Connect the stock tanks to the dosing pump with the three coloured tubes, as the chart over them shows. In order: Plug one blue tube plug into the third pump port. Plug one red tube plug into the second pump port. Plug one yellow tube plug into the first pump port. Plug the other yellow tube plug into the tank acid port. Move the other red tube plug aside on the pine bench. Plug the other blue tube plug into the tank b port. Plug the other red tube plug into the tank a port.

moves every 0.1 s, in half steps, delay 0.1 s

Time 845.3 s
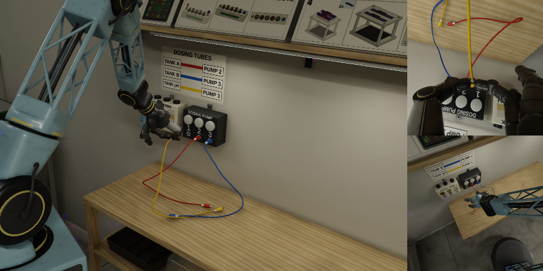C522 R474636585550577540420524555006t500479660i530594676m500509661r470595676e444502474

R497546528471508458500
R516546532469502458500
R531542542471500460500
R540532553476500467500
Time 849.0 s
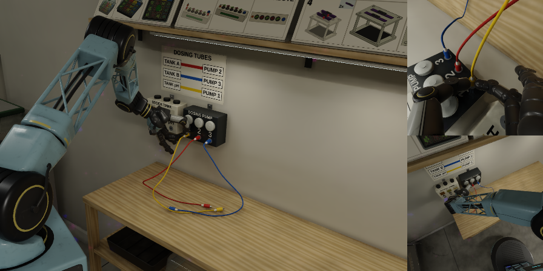C522 R487643613581557514442572539006t500479660i530594676m500509661r470595676e438536510

Rt500514492i500499501m500479485r500498500
Rm500478484r500499500
Rt500517490m500475482
Rt500518489i500501500m500474480r500501500
R498500498
R496500500r500501500
hold
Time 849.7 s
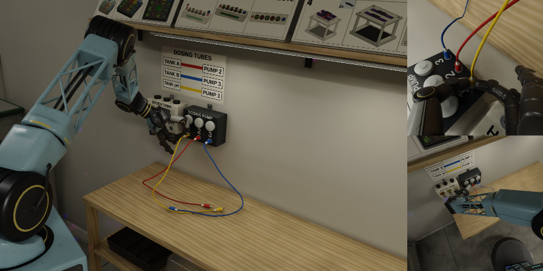C522 R487643613581557514442572539006t500479660i530595676m500508661r470594676e438536510

R498500504
R501500506
R505500509
R507500511
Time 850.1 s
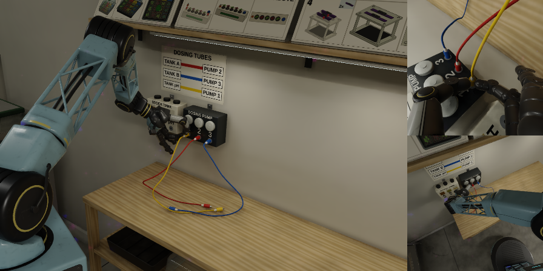C522 R487643613581557514442572539006t500479660i530595676m500508661r470595676e438536510

R508500513
R508500513
R509502511
R507502509
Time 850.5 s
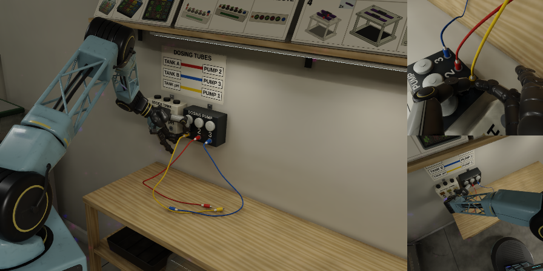C522 R488643615581557514442572539006t500479660i530595676m500509661r470595676e438537511

R503502506
R500502502
R500502500
hold
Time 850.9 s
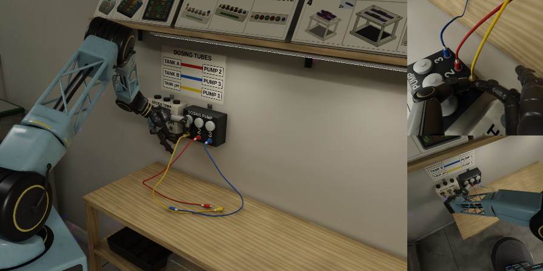C522 R488643615581557514442572539006t500479660i530595676m500508661r470595676e438537510

R500500500
hold
Rt500517490m500475482
Rt500508495m500487492
Rt500499500m500499500
Rm500501500
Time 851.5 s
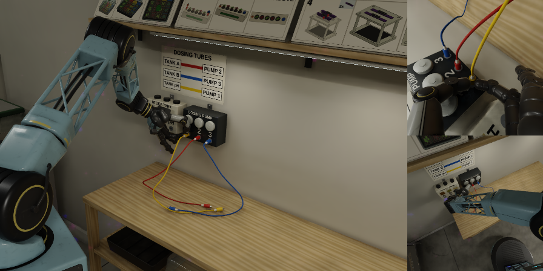C522 R487643615581557514442572539006t500479660i530595676m500508661r470595676e438537510

Rt500499500
Rt500499500m500502500
Rt500498500i500508496m500505500r500509496
Rt500496499i500517491m500509499r500517491
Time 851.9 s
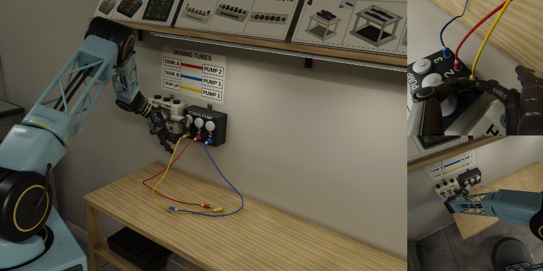C522 R487643615581557514442572538009t500478660i530596676m500510661r470596676e438537510

Rt500495499i500520487m500511499r500517490
Rt500497499i500519487m500508499r500516490
Rt500500499i500513490r500514490
Rt500502499i500510493r500511491
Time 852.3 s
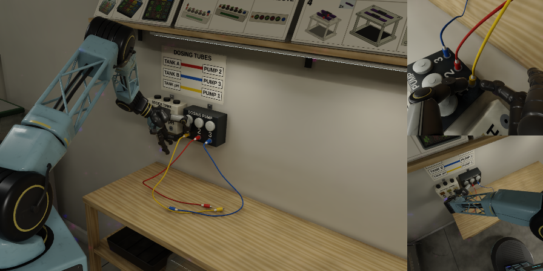C522 R487643615581557514442572538023t500474658i530619662m500520660r470617663e438537510

Rt500503500r500507494
R498500496502500500500i500503497r500504496
R493500489502500498500t500502500
R492498485504502497500i500501499r500504496
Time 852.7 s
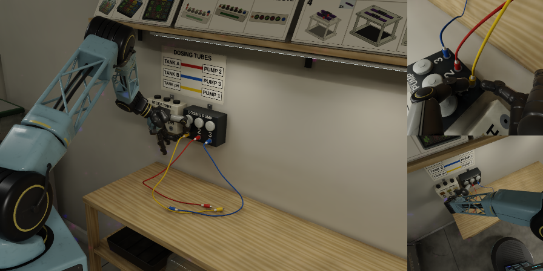C522 R487643613581556515443572539021t500477658i530624657m500521660r470621660e437536510

R490496483r500505496
R494500485502500498500
R499504488502500498500
R503508490r500501499e506502499
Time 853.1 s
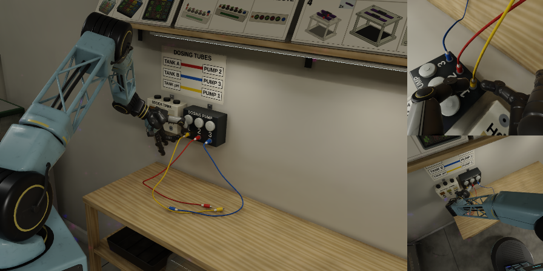C522 R486643611582555516444572541020t500477658i530625657m500521660r470625657e436534509

R505508493e510502497
R507506493
hold
hold
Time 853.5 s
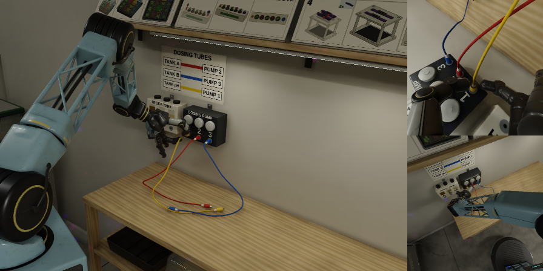C522 R487645609582555516444572541020t500477658i530624657m500521660r470625657e437534509

hold
Rm500499500
Rt500504500m500496500
Rt500505500m500495500
Rm500495500
Rt500504500m500495500
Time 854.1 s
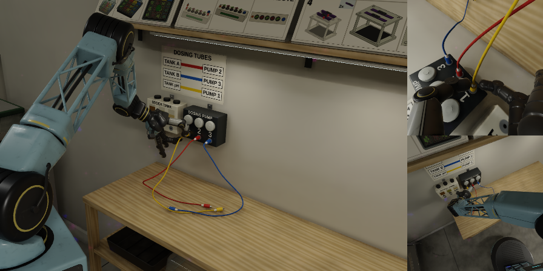C522 R487645609582555516444572541011t500481658i530624657m500516660r470625657e437534509

Rt500503500m500495500
Rt500503500m500495500
Rt500504500m500495500
Rt500504500m500495500
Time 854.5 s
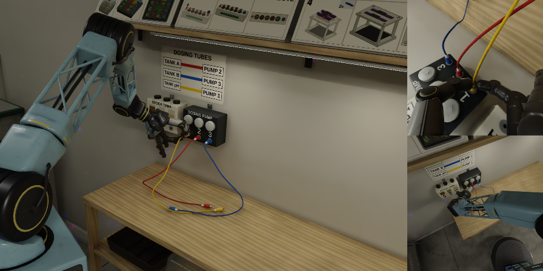C522 R487645609582555516444572541004t500484658i530624657m500511660r470625657e437534509

Rt500505500m500495500
Rt500501499m500498499
Rt500507495i500496503m500488493r500496503
Rt500513491i500493506m500479486r500493506
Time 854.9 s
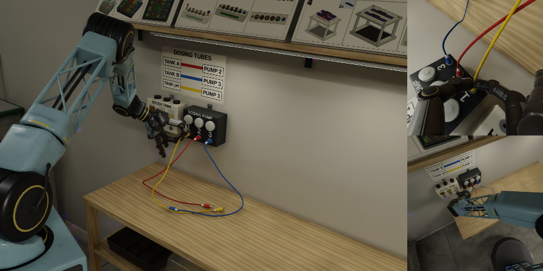C522 R487645609582555516444572541001t500486658i530622659m500509661r470623658e437534509

Ri500493506m500480487r500493506
Ri500492506m500480487r500492506
R500500502t500511493i500492506m500482488r500492506
R502500504t500508495i500492506m500487492r500492506
